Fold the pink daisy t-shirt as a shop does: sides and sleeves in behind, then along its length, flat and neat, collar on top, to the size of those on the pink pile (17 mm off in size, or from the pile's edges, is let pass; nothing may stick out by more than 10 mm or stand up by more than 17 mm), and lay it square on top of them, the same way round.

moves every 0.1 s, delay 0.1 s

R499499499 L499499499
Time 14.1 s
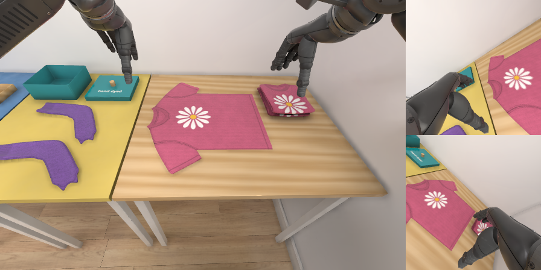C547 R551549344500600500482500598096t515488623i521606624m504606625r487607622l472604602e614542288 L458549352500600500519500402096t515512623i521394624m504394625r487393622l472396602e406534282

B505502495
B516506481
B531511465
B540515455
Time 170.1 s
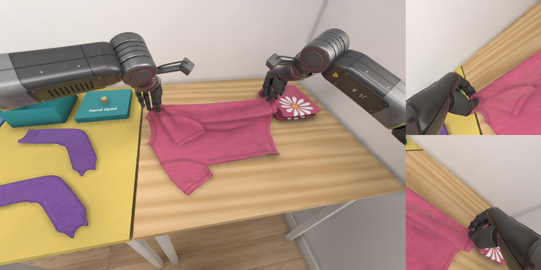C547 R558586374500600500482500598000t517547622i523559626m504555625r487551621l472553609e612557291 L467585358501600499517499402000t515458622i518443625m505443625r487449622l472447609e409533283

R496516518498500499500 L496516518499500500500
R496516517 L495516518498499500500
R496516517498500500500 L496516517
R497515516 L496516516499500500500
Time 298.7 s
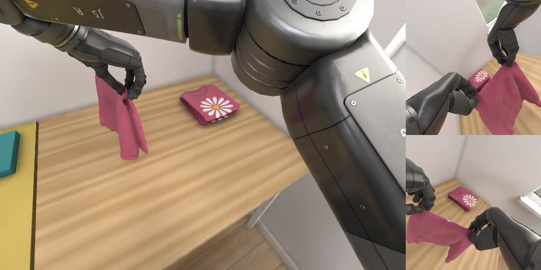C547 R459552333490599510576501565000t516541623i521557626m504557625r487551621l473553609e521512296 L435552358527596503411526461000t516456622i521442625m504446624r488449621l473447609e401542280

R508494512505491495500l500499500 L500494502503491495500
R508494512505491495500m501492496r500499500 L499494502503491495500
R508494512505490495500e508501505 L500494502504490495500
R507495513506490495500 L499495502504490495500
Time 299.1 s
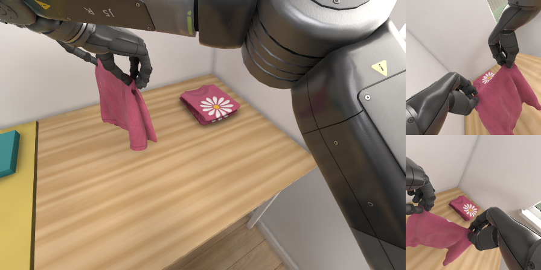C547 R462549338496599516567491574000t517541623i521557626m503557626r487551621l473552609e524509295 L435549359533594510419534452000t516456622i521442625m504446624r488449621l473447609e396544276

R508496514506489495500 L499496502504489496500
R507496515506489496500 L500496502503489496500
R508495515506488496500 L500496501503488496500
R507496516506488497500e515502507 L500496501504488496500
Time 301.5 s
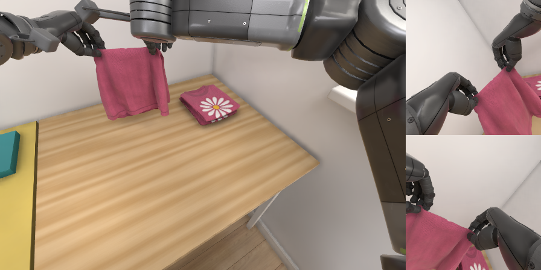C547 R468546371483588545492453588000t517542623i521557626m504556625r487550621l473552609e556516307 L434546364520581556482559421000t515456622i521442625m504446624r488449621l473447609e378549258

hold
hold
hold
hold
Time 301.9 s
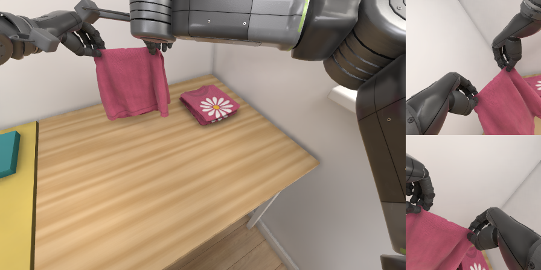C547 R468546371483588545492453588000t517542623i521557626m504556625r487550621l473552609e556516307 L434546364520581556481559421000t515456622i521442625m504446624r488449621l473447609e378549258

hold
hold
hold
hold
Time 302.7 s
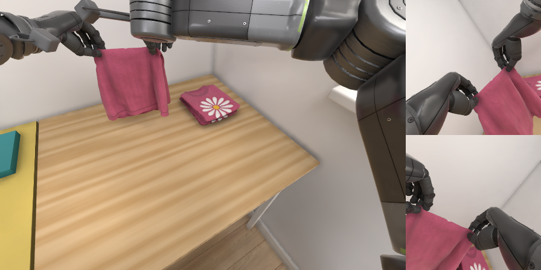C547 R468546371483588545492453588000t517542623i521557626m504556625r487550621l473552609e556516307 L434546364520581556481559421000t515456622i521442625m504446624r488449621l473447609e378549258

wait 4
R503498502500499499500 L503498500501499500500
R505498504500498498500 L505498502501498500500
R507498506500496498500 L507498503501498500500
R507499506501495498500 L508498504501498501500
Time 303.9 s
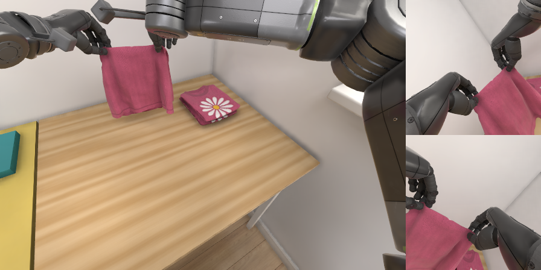C547 R471546375484588544482453586000t518542623i521557626m504556625r487550621l473552609e559517307 L438546367516580558485560422000t515456622i521442625m504446624r488449621l473447609e380549261

R510498510501493497500 L510498506502496500500
R510498510501493497500 L511499505502496501500
R510498510502493496500 L511498506502496501500
R510498510502493496500 L511498505502497501500
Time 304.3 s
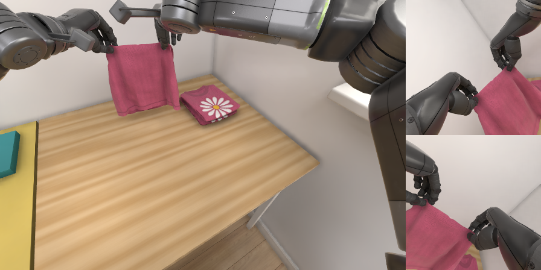C547 R475546380485588544471453584000t518542623i521557626m504556625r487550621l473552609e563518307 L441546370513579560488562422000t515456622i521442625m504446624r488449621l473447609e383550264

R509498509502494497500 L510498506501497501500
R509498509501494497500 L510498505501497501500
R508498509502494497500 L509498505501497501500
R508499508502494497500 L509498505502497501500e508498508
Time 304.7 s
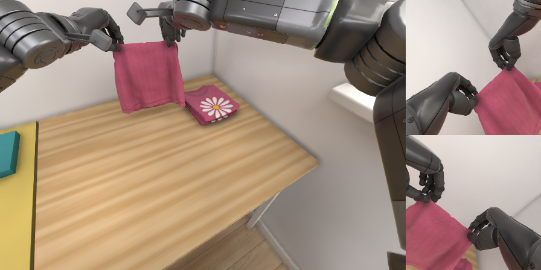C547 R478545384485588545462453580000t518542623i521557626m504556625r487550621l473552609e566519307 L444546372510578562490563423000t515456622i521442625m504446624r488449621l473447609e386550268

R508499507502494497500 L508498505502497501500
R507498507501495498500 L508498504501497501500
R506498506501496498500 L506498503501498500500
R504498504501497498500 L505498502501498500500
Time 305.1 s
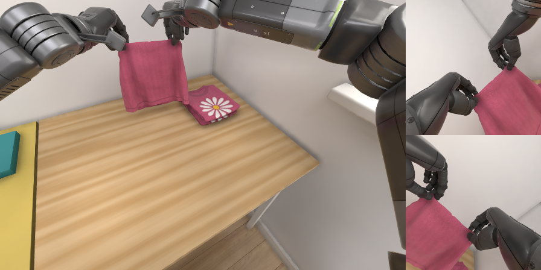C547 R480545387485588545455453576000t518542623i521557626m504556625r487550621l473552609e568520307 L447546375506577564493564423000t515456622i521442625m504446624r488449621l473447609e389550271

R503498502501498499500
L502498499
hold
hold
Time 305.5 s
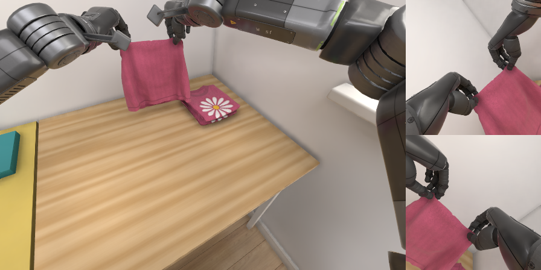C547 R481545388485588546452453574000t518542623i521557626m504556625r487550621l473552609e568520307 L448545375505576564494564424000t515456622i521442625m504446624r488449621l473447609e391550272

hold
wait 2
R500499498
hold
hold
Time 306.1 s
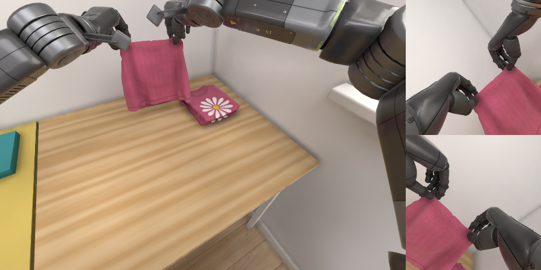C547 R481545388485588546452453574000t518542623i521557626m504556625r487550621l473552609e568520307 L448545375505576564494565424000t515456622i521442625m504446624r488449621l473447609e391550272

R501499499
hold
hold
hold
hold
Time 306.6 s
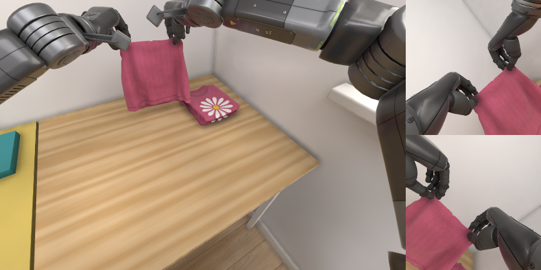C547 R481545388485588546452453574000t518542623i521557626m504556625r487550621l473552609e568520307 L448545375505576564494564424000t515456622i521442625m504446624r488449621l473447609e391550272

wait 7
L501499499
R500500499 L501500499
Re498499500 Le501498499
Re498496499 L500500499e501495497
R501499499e498493498 Le502492496
Re497493498 Le502492495
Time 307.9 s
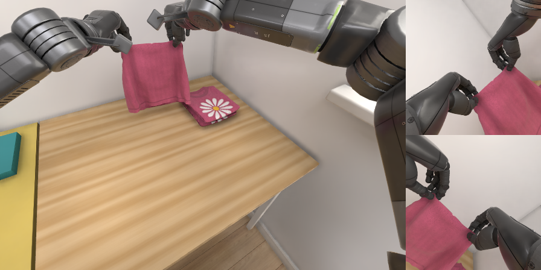C547 R480547389485588546452453574000t518542623i521557626m504556625r487550621l473552609e568521308 L448547376505576564494565424000t515456622i521442625m504446624r488449621l473447609e391551273

Re497491498 Le503491495
Re496490497 Le504489494
Re496489497 Le504488493
Re496489497 Le504488493
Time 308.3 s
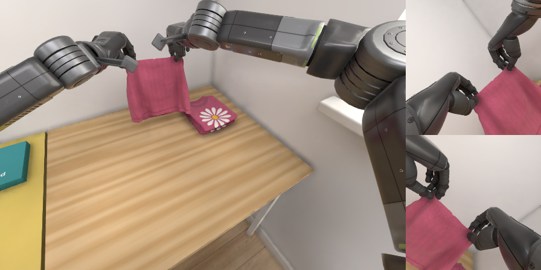C545 R480555393485588546452453574000t518542623i521557626m504556625r487550621l473552609e567525311 L447555380505576564494565424000t515456622i521442625m504446624r488449621l473447609e390555275

Re496489497 Le504488494
R501500499e496489497 Le504488495
Re496490498 Le504489495
R501498499e496490498 L501498499e505489495
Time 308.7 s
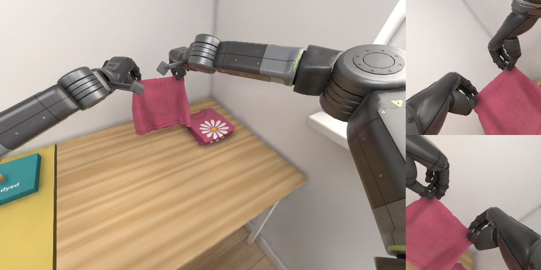C542 R478566398485588546452453574000t518542623i521557626m504556625r487550621l473552609e564531315 L446566386505576564494565424000t515456622i521442625m504446624r488449621l473447609e391561277

Re496491498 Le505489495
Re496492498 Le504490496
Re497494499 Le503493497
R501499499 L500498499
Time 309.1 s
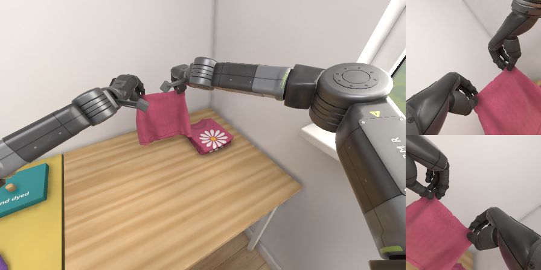C541 R478575402485588546452453574000t518542623i521557626m504556625r487550621l473552609e563536318 L445575389505576564494565424000t515456622i521442625m504446624r488449621l473447609e391566279

R501497499e498497500 Le501497499
hold
hold
hold
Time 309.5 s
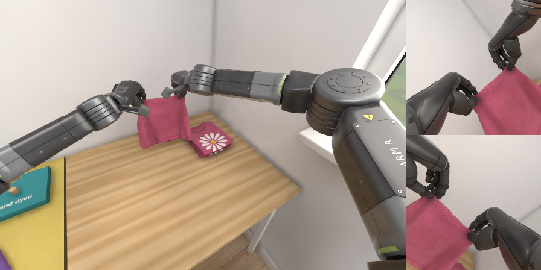C540 R478578403485588546452453574000t518542623i521557626m504556625r487550621l473552609e562538319 L445578390505576564494564424000t515456622i521442625m504446624r488449621l473447609e392567279

hold
hold
hold
hold
R498499498 L498499497500500499500
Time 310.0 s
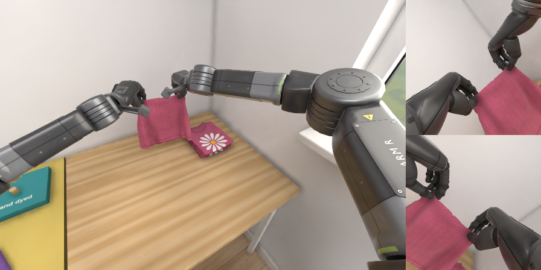C540 R478578403485588546452453574000t518542623i521557626m504556625r487550621l473552609e562538319 L445578390505576564494564424000t515456622i521442625m504446624r488449621l473447609e392567279

R496499496500500501500 L496499496500501498500
R493500495500501502500 L493500495499501498500
R492500494500501502500 L491500494499501497500
R491501494500501502500 L490500494499501497500
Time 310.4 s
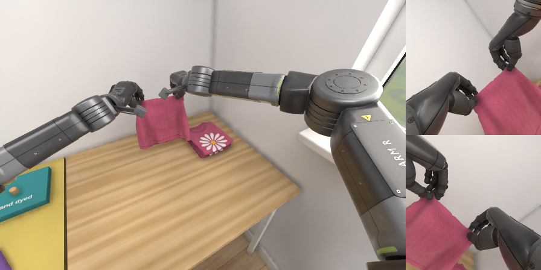C540 R476578402484587546453452575000t518542623i521557626m504556625r487550621l473552609e562538319 L443578389507577564495564423000t515456622i521442625m504446624r488449621l473447609e390567278

R490501493500501503500 L489500493499502496500
R489501492500501503500 L489500493499502496500
R489500492500501503500 L487500492499501496500
R489500492500502503500 L487500492499501496500
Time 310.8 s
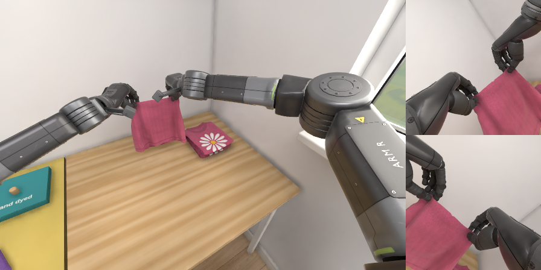C540 R471579400481587546456451575000t518542623i521557626m504556625r487550621l473552609e560540319 L439579387513577562496563423000t515456622i521442625m504446624r488449621l473447609e387567274

R489501492500502503500 L487500492499502495500
R488501492500502503500 L488501493500502495500
R489501493500501503500 L487501493500502496500
R489501493500501503500 L488501493499501496500
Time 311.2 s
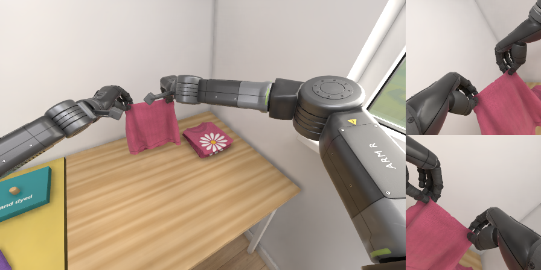C540 R467580397479586546460450576000t518542623i521557626m504556625r487550621l473552609e557541320 L434580385519577561499563422000t515456622i521442625m504446624r488449621l473447609e383568270

R491501493500501503500 L489500493499501496500
R491500493501501503500 L491500493499501496500
R492500494501501503500 L491500494500501497500
R493500495500501502500 L493500495500501497500
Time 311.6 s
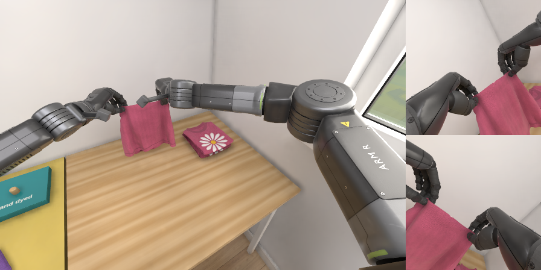C540 R462580395476585547463448577000t518542623i521557626m504556625r487550621l473552609e555543320 L429580382524576560501562421000t515456622i521442625m504446624r488449621l473447609e380567266

R495500496500501502500 L494500496
L497499497500501499500
R500499498
hold
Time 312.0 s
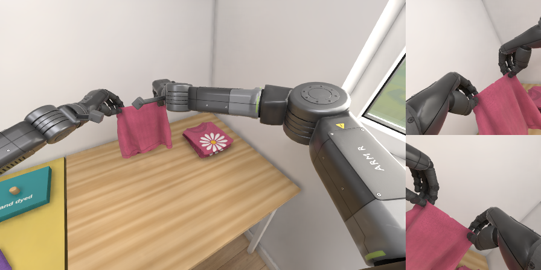C540 R460581394475585547465447577000t518542623i521557626m504556625r487550621l473552609e554545320 L427581381526576560501562421000t515456622i521442625m504446624r488449621l473447609e378567264

L501499499
hold
hold
hold
R502499499
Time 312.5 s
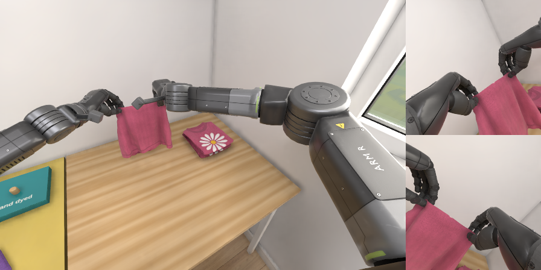C540 R460581394475585547465447577000t518542623i521557626m504556625r487550621l473552609e554545320 L427581381526576560501562421000t515456622i521442625m504446624r488449621l473447609e378567264

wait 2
R502498500
R502499500
R502501500500499499500 L502501498499498501500
R501505500500498499500 L503505497499496502500
R501507501500497499500 L504507496499495503500
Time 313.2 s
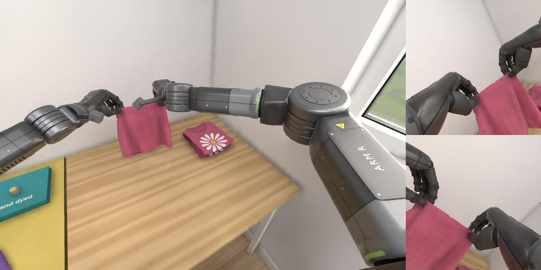C540 R460581394475585547464447577000t518542623i521557626m504556625r487550621l473552609e554545320 L427582381525576560502561421000t515456622i521442625m504446624r488449621l473447609e378567264

R501508502500497499500 L504508496500494503500
R501508502500497499500 L504508496499494503500
R501509502500497499500 L504509496499494503500
R501509501500497499500 L504508496499494503500e504504503
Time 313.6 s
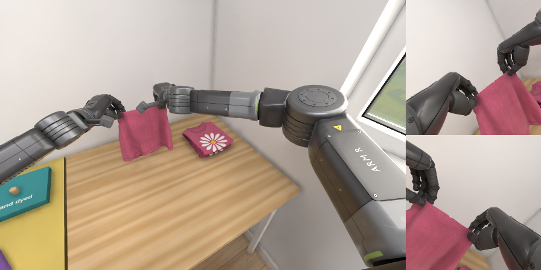C540 R460585395475585546460448576000t518542623i521557626m504556625r487550621l473552609e553546321 L428585380518577561505561421000t515456622i521442625m504446624r488449621l473447609e379571264

R501509501499497499500 L504509496499495503500e504504503
R501509500499497499500 L503509496498495503500
R501511500499497499500 L503510496498496502500
R502510498499498499500 L504508496498496501500
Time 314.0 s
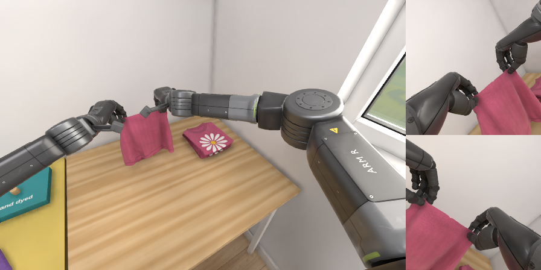C540 R460590396474586543456449574000t518542623i521557626m504556625r487550621l473552609e553548321 L428590379510580560509559420000t515456622i521442625m504446624r488449621l473447609e381574265

R503509497498499499500 L505509494498497501500
R505508493498499498500 L507509491497497501500
R507508490497499498500 L508509488497498501500
R509508487497499498500 L510508486496498500500
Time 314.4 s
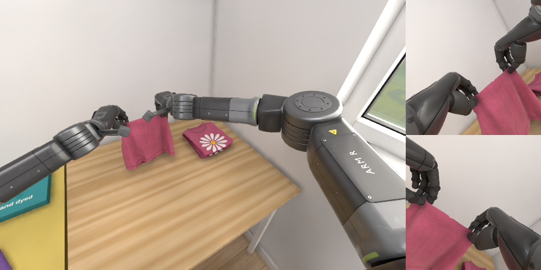C540 R461594394475588541454452575000t518542623i521557626m504556625r487550621l473552609e553549321 L430594376507582558512557418000t515456622i521442625m504446624r488449621l473447609e382576265

R510508486497499498500 L510508484496498500500
R510509485497499498500 L510509484496499500500
R510510485496500498500 L510510484496499500500
R510511485496501498500 L510511485496500500500
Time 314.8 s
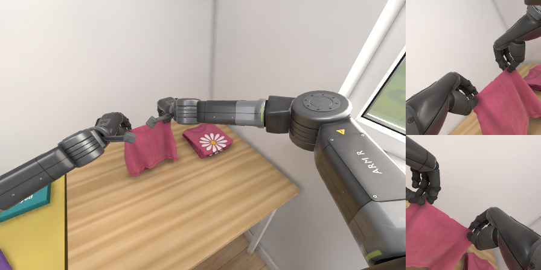C540 R464598389477590537452457576000t518542623i521557626m504556625r487550621l473552609e557549321 L433598371506584554514552416000t515456622i521442625m504446624r488449621l473447609e382577265

R509512485495501498500 L510511485496500499500
R510513486495501498500 L509512485496500499500e499502498
R509513486495500498500 L509513485496500500500e499502498
R510514485495500497500 L510513484496500500500e500503498
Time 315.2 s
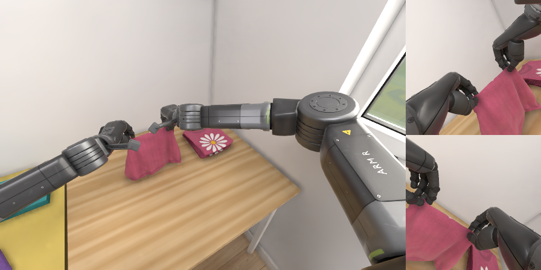C540 R467603384480593531452463579000t518542623i521557626m504556625r487550621l473552609e561549321 L437603365506587549515548413000t515456622i521442625m504446624r488449621l473447609e381579264

R510514485494500498500 L510514484496500500500e500505498
R510515484494501498500 L510515484496500499500e501506498
R510516484494501498500 L510516485496500499500e501507498
R510515485495501498500 L510516485496500499500e502507497
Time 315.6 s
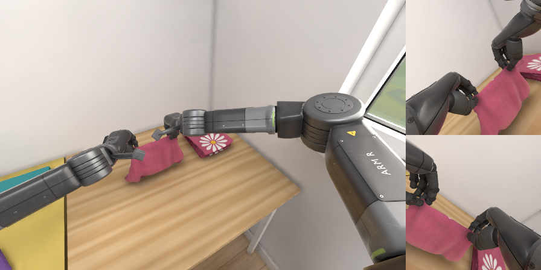C540 R471609378483595524451470582000t518542623i521557626m504556625r487550621l473552609e564550320 L440609359507589544515543411000t515456622i521442625m504446624r488449621l473447609e381580263

R510516485495501498500 L510516485496500500500e502507498
R510517485495502498500 L510516484496500500500e502507498
R509518485494502498500 L510517484496500499500e501507498
R509517486495501498500 L510516485497500499500
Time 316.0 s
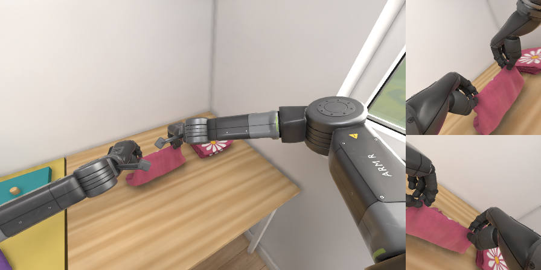C540 R474616372486597518452477585000t518542623i521557626m504556625r487550621l473552609e566552320 L444616353507592540515538409000t515456622i521443625m504446624r488449621l473447609e382583262

R509516486495501498500 L509516486497500500500
R509515486496501499500 L509515486497500500500
R509515486496502499500 L509515486497500500500
R508514487496501499500 L508515487
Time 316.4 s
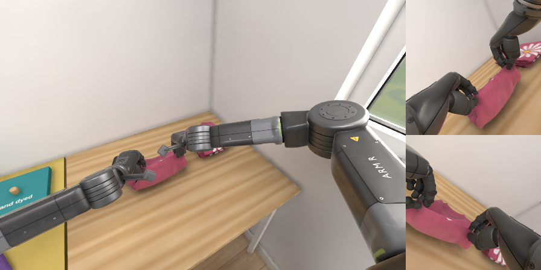C540 R478622366488599512453484587000t518542623i521557626m504556625r487550621l473552609e568554320 L447622348508593536516534407000t515456622i521443625m504446624r488449621l473447609e383586261

R508514488496501499500 L508514487498500500500
R508513488497501499500 L508514488498500499500
R508513488497502499500 L508513488498500499500
R507512489497501499500 L507512489498500500500
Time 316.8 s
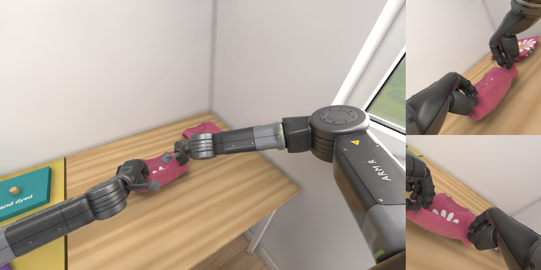C540 R481628362490599508454488588000t518542623i521557626m504556625r487550621l473552609e570556320 L450628343509594534516532407000t515456622i521443625m504446624r488449621l473447609e384590260

R506512489497501499500 L507512489498501500500
R506511490497501499500 L506511490
R506511490498501499500 L506511490499500500500
R506510491498501499500 L506509491499500500500e502503499
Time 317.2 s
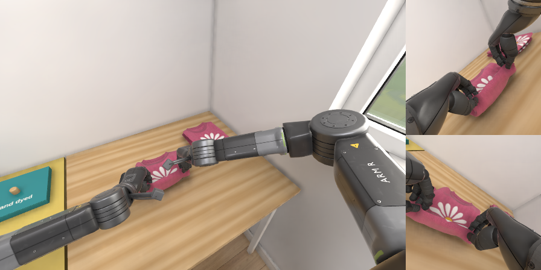C540 R483633358491600504456493589000t518542623i521557626m504556625r487550621l473552609e571558319 L453633339509595531515530406000t515456622i521443625m504446624r488449621l473447609e385592258

R505509492498501499500 L505508491498500500500e502502500
R505508493498501499500 L505508492e501502499
R504508493 L505508492
R504507493499501500500 L504507493
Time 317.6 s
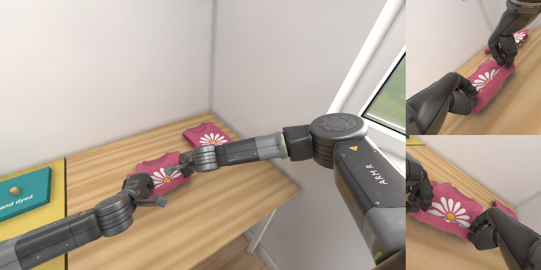C540 R484637355492600502456495590000t518542623i521557626m504556625r487550621l473552609e572560319 L454637337509595530515528405000t515456622i521443625m504446624r488449621l473447609e385594258

R504506493499501500500 L504506494
R503504495 L503504496499500499500
hold
L500499499500500500500
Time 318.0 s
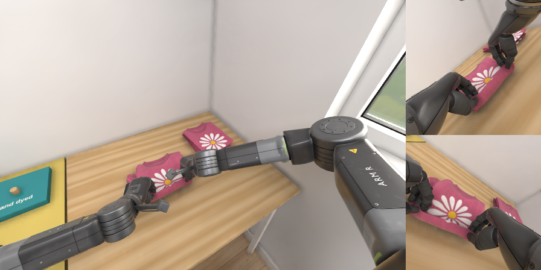C540 R486640353492600500457496590000t518542623i521557626m504556625r487550621l473552609e573562319 L456640335510595529516527405000t515456622i521443625m504446624r488449621l473447609e386596257

L500499499
hold
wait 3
R500499500
hold
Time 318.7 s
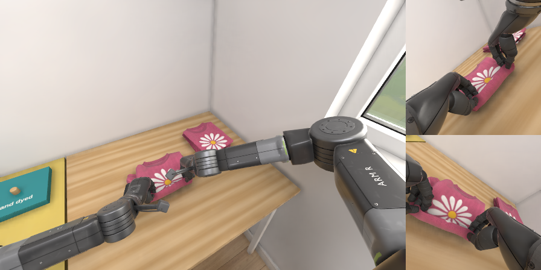C540 R486640353492600500457496590000t518542623i521557626m504556625r487550621l473552609e573562319 L456640335509595529515527405000t515456622i521443625m504446624r488449621l473447609e386596257

hold
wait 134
R501499498 L501500498501500500500
R502500497502500501500 L502501497502500500500
R503502496503500502500 L502502496503500500500
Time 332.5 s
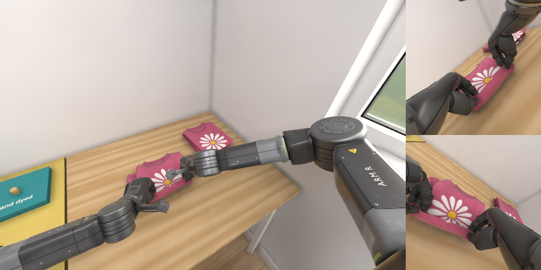C540 R486640353492600501457496590000t518542623i521557626m504556625r487550621l473552609e573562319 L456640334510595530516528405000t515456622i521443625m504446624r488449621l473447609e386596257

R503503495504500502500 L503502495503500501500
R503503495504500502500 L503502495503500501500
R503502495505500502500 L503502494504500501500
R503502495505500502500 L502503495504500500500
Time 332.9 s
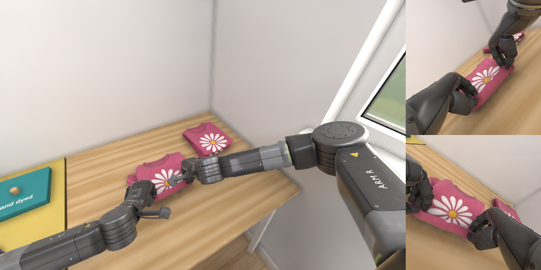C540 R486641352490599506457490590000t518542623i521557626m504556625r487550621l473552609e575565318 L457641333509594533515532406000t515456622i521443625m504446624r488449621l473447609e386598256

R503502494505500502500 L502503495504500500500
R502502495504500502500 L502502496503500500500
R502502496503500502500t500521491 L502501496503500501500i499514495
Rt499513494i499491496m500498498r500505501l499505500 Lt502491496i499508497m500500499r500496501l499496500
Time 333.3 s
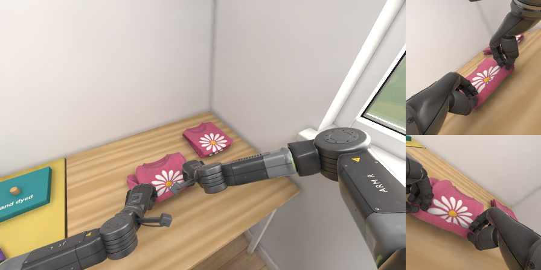C540 R487642350487598512458484589000t518542623i521557626m504556625r487550621l473552609e577568317 L457642332508592538515537408000t515456622i522443625m504446624r488449621l473447609e387600254

Rt498496500i499503499m500507500r500511501l499511500 Lt501507501i499497499m500492500r500492500l499492500
Rt497485501i500511499m500512500r500515500l500518500 Lt500518503i499490500m500487501r500487500l499484500
Rt497482502i500512500m500512501l500513500 Lt500520503i500488500m500486501r500491499l500488500
Rr500509500l501508500 Lm500492501r500491500l500492500
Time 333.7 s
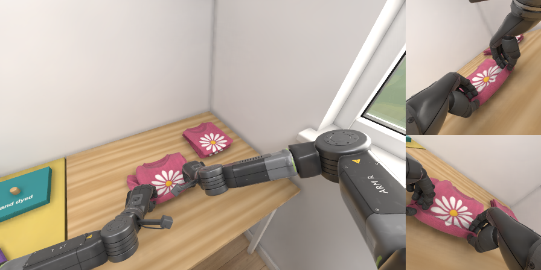C540 R487643350486598512458483589016t516533624i521563625m504565625r487562622l472566610e578569316 L457643332508592539515538409015t516467624i521437625m504436625r488439621l472435610e387601253

Rt500494500i500503500m500503500 L501499499t500505500i500497500r500493500l501496500
Rt500499500l500502500 Lt500501500
hold
hold
hold
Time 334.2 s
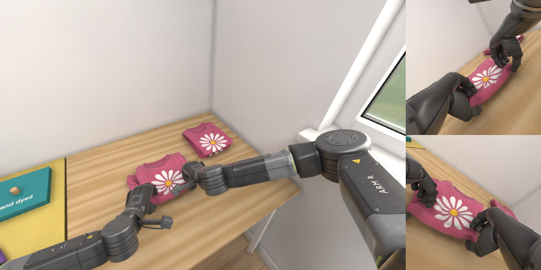C540 R487643350486598512458483589030t515524624i521569625m504569625r487569622l472572610e578569316 L458643332508592539515538409030t515476625i521431625m504431625r488430621l473429609e387601253

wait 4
R501493499 L500492499
R501486498 L501485498
R501478498 L501478498e496491506
R501476498 L501477498
R501475499e502481502 L500475499
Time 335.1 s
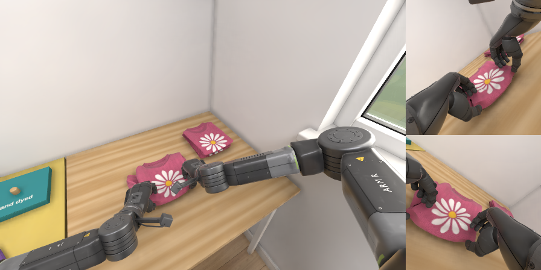C540 R487638350486598512458483589030t515524624i521569625m504569625r487569622l472572610e579566317 L458638331508592539515537409030t515476625i521431625m504431625r488430621l473429609e386599254

R500474500r500501500 L500474500l500499500
R499472502499500499500 L498472502499500500500
R498472505 L497472504498500500500
R497471509498500499500 L495471508497499500500
